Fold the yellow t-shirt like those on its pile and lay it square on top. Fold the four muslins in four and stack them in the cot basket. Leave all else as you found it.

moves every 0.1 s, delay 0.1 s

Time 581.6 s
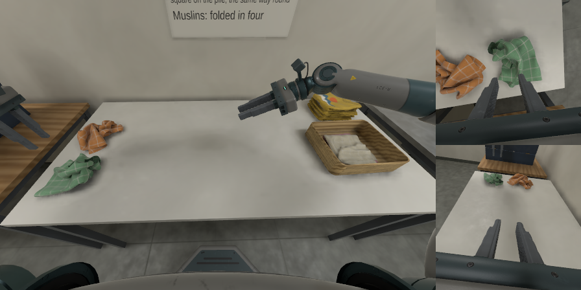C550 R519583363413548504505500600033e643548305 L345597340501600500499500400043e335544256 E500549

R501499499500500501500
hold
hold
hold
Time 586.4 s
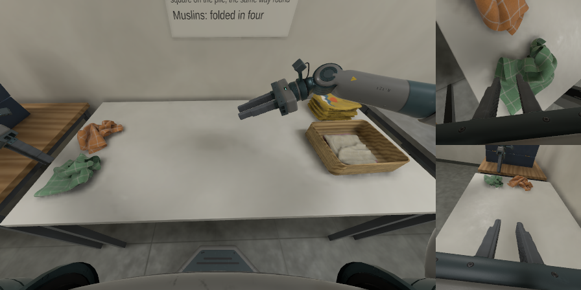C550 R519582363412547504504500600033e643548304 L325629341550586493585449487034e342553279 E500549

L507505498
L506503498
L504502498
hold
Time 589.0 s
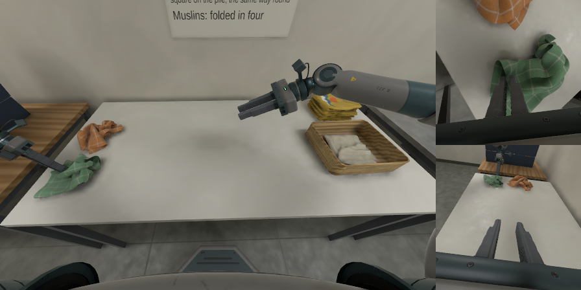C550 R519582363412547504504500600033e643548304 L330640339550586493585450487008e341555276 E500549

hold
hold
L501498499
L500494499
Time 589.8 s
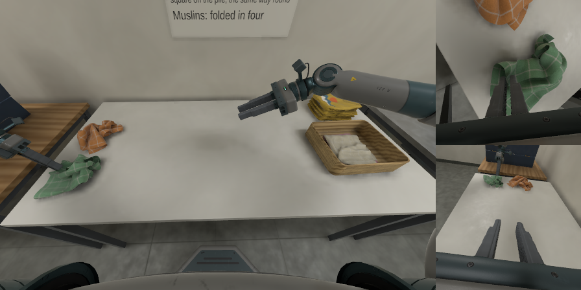C550 R519582363412547504504500600033e643548304 L329637339549587493586450486008e341554275 E500549

L502472500506509506500
L504472501507510507500
L505474502507510507500
L506478502506509506495
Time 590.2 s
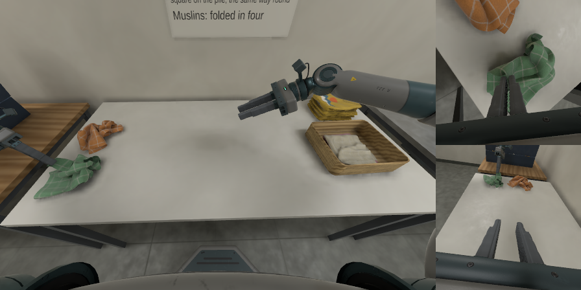C550 R519582363412547504504500600033e643548304 L330628340542590495587458474005e338550269 E500549

L505484501504507504500
L504490500
L502495500501501501500
hold
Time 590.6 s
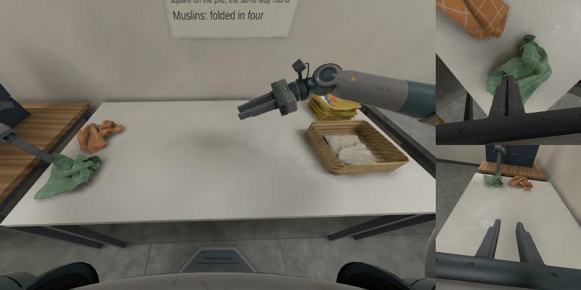C550 R519582363412547504504500600033e643548304 L331623341538593496587463466002e337548265 E500549

hold
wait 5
L501496498501501500500
L501494498501502501500
L502489498501503501500
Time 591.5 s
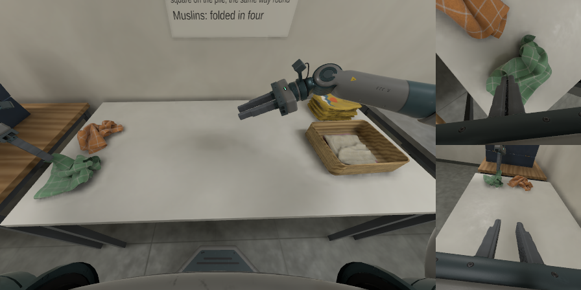C550 R519582363412547504504500600033e643548304 L331623341537593496587464465002e337548264 E500549

L503484499502504502500
L503478499502506502500
L504472498503507503500
L506466498503509503500
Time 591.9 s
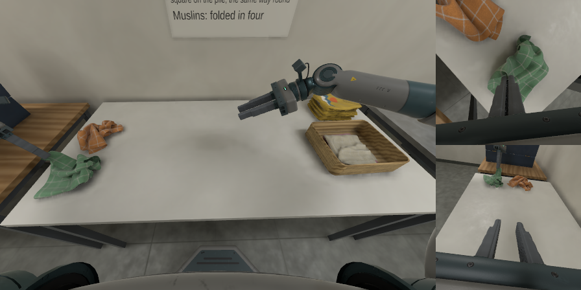C550 R519582363412547504504500600033e643548304 L332618340535594496585466460002e336548263 E500549

L508461497504511504500
L510456498505513505500e500489494
L512451497505514506500
L515446498506516506500
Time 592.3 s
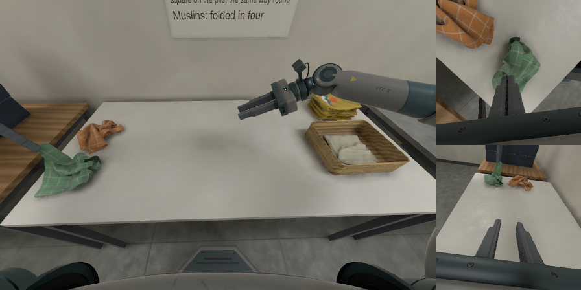C550 R519582363412547504504500600033e643548304 L334605340530595497581473448002e336545260 E500549

L517443498506517506500
L519442498506517506500
L521442498505517506500
L524442498504516506500
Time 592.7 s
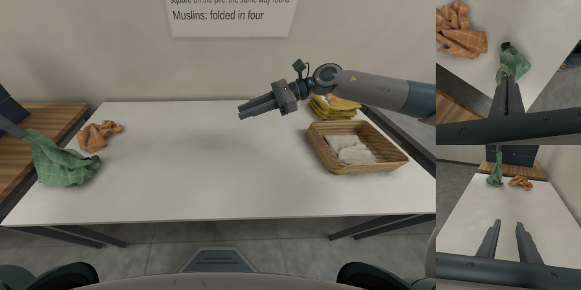C550 R519582363412547504504500600033e643548304 L339586340522598500571484431002e336542258 E500549

L527442499502515505500e507476515
L531442499502515504500e508472518
L534442499501515504500e510469518
L538444499502515504500e511465517
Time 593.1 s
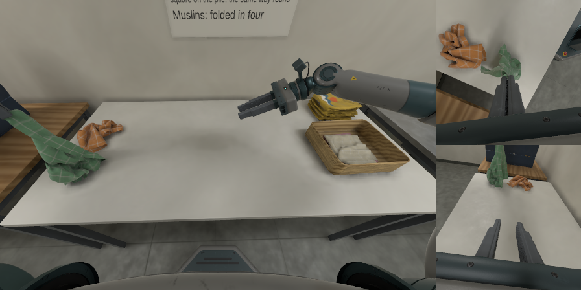C550 R519582363412547504504500600033e643548304 L348566340516599500558490419002e337535261 E500549

L540446499502514505500e513460513
L542450499502514504500e515457512
L544453499502514504500e516458511
L545459500501514504500e517463512
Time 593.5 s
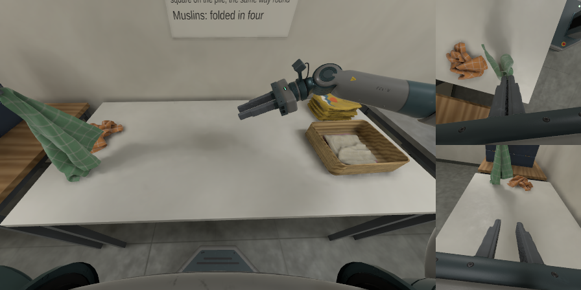C550 R519582363412547504504500600033e643548304 L362548340510599499543495410002e341522265 E500549

L546463501501512503500e518466515
L548467503501510503500e520468517
L551469504501509502500e522467518
L554471507501509502500e527461517
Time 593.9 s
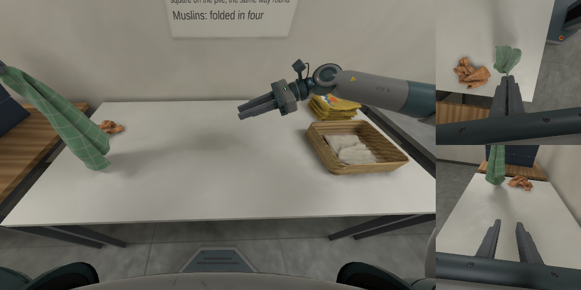C550 R519582363412547504504500600033e643548304 L378536341506600500531498405002e347510270 E500549

L553473508500508501500e528462517
L538480506
L520489502
hold
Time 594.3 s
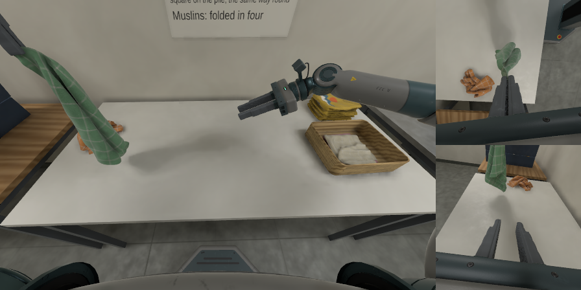C550 R519582363412547504504500600033e643548304 L393528343503600499523499403002e355498275 E500549

hold
hold
hold
hold
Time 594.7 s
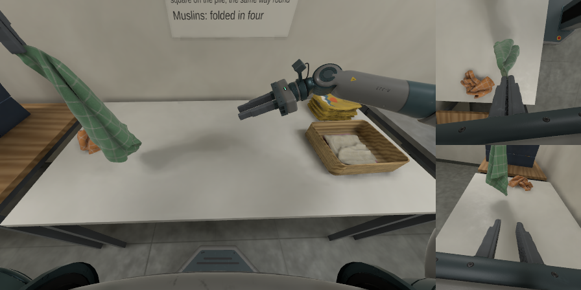C550 R519582363412547504504500600033e643548304 L394528343504600499523498403002e356497275 E500549

L501499499
hold
L504498500501501500500
L520492504501503501500
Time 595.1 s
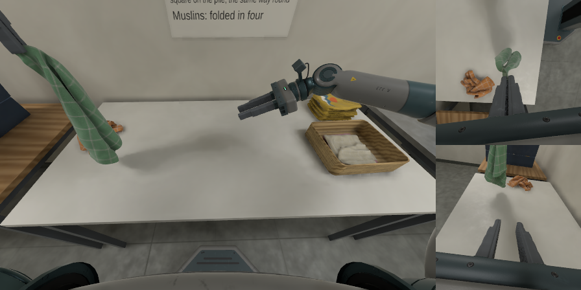C550 R519582363412547504504500600033e643548304 L394528343504600499523498403002e356497275 E500549

L540484508501506502500
L556480512500507502500e535472526
L563480515500508502500e541470528
L562485515500508502500e542473528
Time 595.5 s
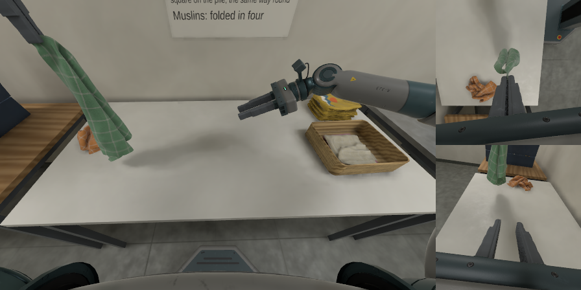C550 R519582363412547504504500600033e643548304 L404524346502600500517500402002e363492280 E500549

L560488514501508502500e541478528
L556492514501506501500e539482526
R499499498 L553493513501505500500e538485525
L549496513e536488524
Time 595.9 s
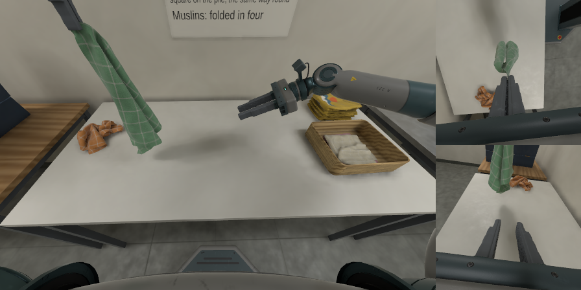C550 R519582363412547504504500600033e643548304 L427519352499600500508500400002e376483289 E500549

L547496513500503499500e535491523
L545497513500503499500e535492522
L542497513
L539498512501502500500
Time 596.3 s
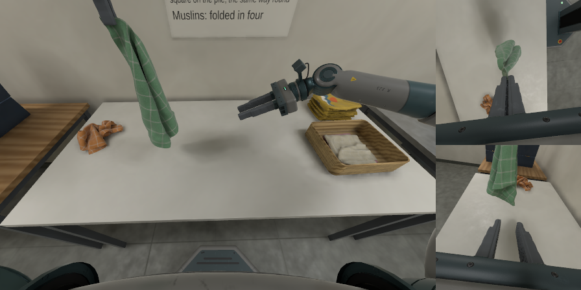C550 R519582362412547504504500600033e643548304 L443518357500600499504499400002e388479296 E500549

L536498512501502500500
L533498511501502500500
L531498510500502499500e530498515
L528498509500502499500e528498512
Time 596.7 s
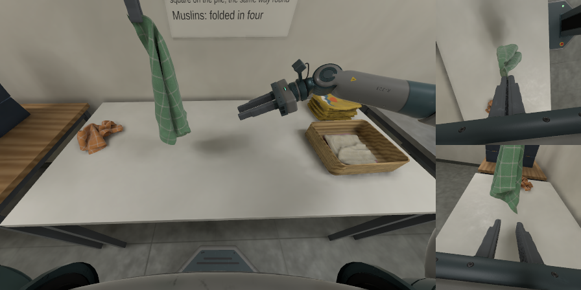C550 R519582362412547504504500600033e643548304 L456517362499600500502500400002e399477303 E500549

L525499509
L522499508501502500500
L520499507
L517499505
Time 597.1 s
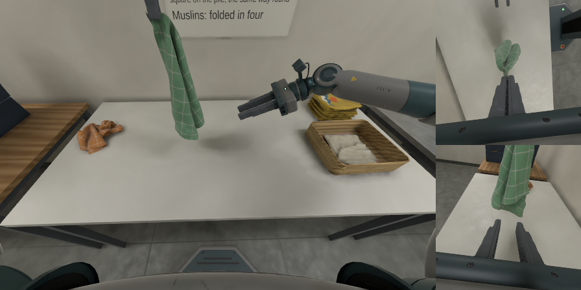C550 R519582362412547504504500600033e643548304 L464517365500600499501499400002e408476306 E500549

L514499504
L511499503
L508499503500501500500
L506500502
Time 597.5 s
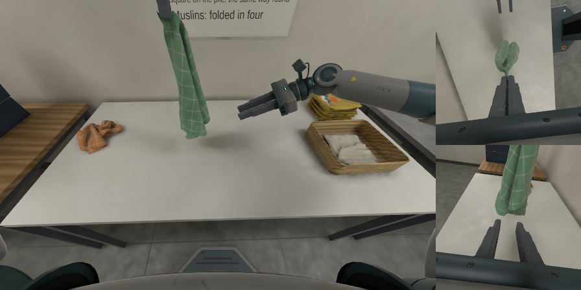C550 R519582362412547504504500600033e643548304 L470517367500600500500500400002e413476308 E500549

hold
hold
hold
L499499498
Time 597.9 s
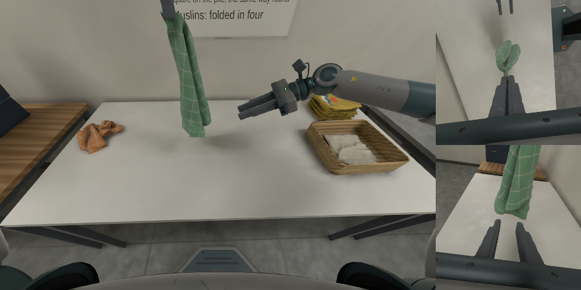C550 R519582362412547504504500600033e643548304 L472517368499600500499500400002e415477309 E500549

hold
hold
hold
hold
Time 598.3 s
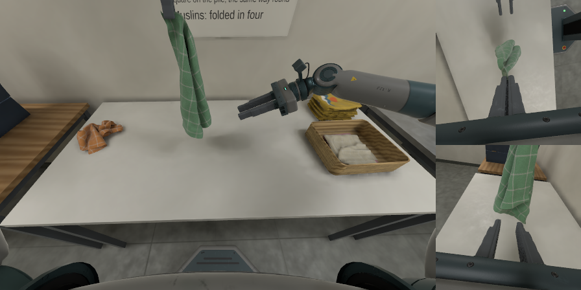C550 R519582362412547504504500600033e643548304 L472517368499600500499500400002e415477309 E500549

L497499498
L496500498
hold
hold
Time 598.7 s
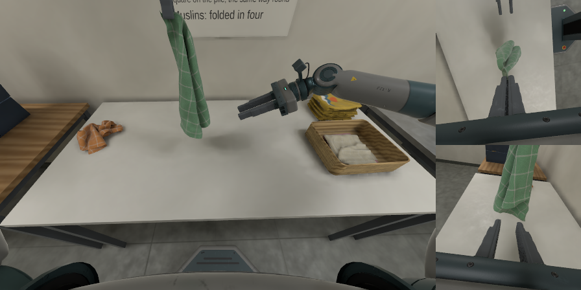C550 R519582362412547504504500600033e643548304 L471517368499600500499500400002e415477309 E500549

hold
hold
hold
hold
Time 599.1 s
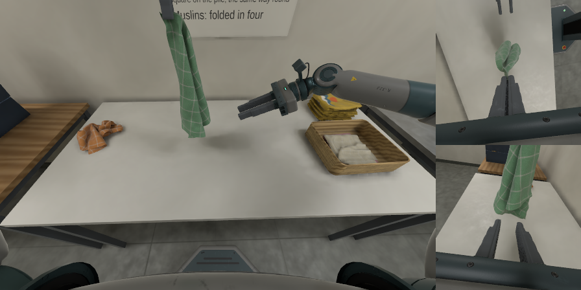C550 R519582362412547504504500600033e643548304 L471517368499600500499500400002e415477309 E500549

hold
hold
hold
hold
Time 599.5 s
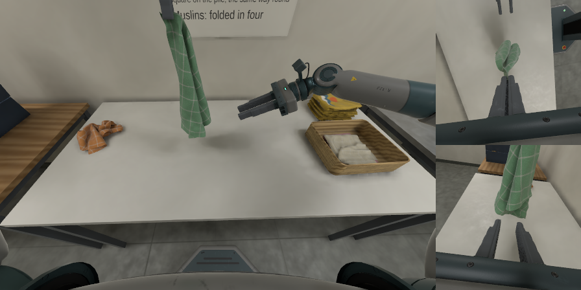C550 R519582362412547504504500600033e643548304 L471517368499600500499500400002e415477309 E500549

hold
hold
hold
hold
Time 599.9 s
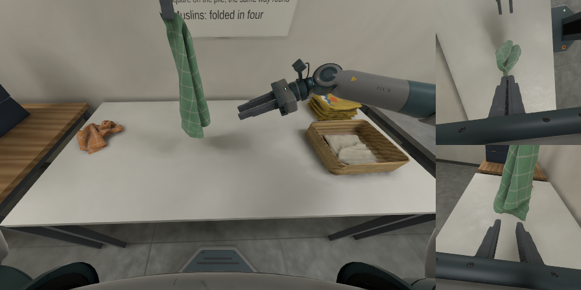C550 R519582362412547504504500600033e643548304 L471517368499600500499500400002e415477309 E500549

hold
hold
hold
hold
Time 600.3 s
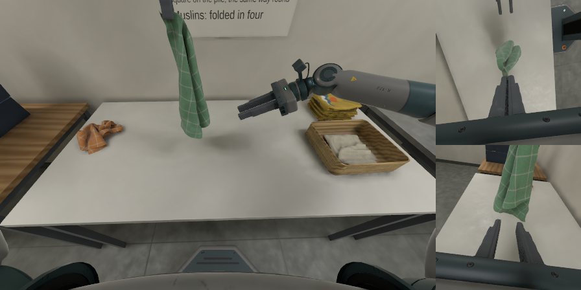C550 R519582362412547504504500600033e643548304 L471517368499600500499500400002e415477309 E500549

L499499499500501500500
R498499499 L499499499500503500500
R497498499500499500500 L500499499500506500500
R496498499500499501500 L500499500500508499500e502501503
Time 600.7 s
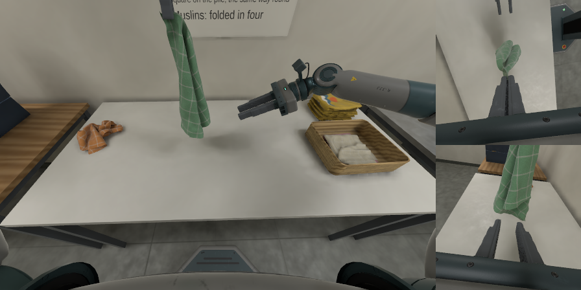C550 R519582362412547504504500600033e643548304 L471517368499600500497500400002e415477310 E500549

R495498499500498501500 L500499500500512499500
R494498498500498501500 L500499501500515500500
R492497498500497502500 L500499500501518500500
R491497498500497502500 L501499501501520500500
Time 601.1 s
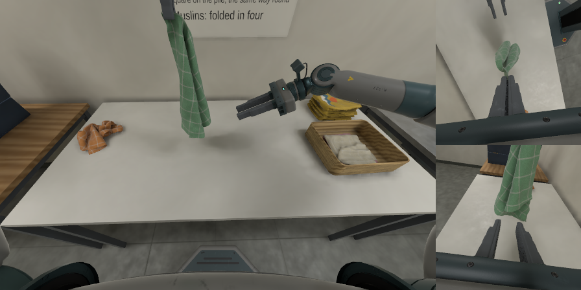C550 R517582362411546502502500600033e642549305 L472517368500600500483500402002e415478310 E500549

R491498498500497502500 L501500501500522500500
R491497498500497502500 L501500501500523500500e505507507
R491497498500497502500 L501500501500523500500
R491497498500497502500 L501499501500523500500
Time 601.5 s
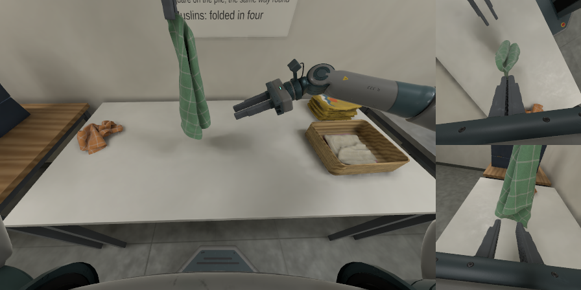C550 R515582362410544499499500600033e640551307 L472518369500600500461500408002e416480312 E500549

R491497498500496502500 L501499501500523500500
R491497498500496502500 L501499502500523500500e505505507
R491497499500497503500 L501499502500523500500e506501503
R491497499500497503500 L501499501500523500500e507497500
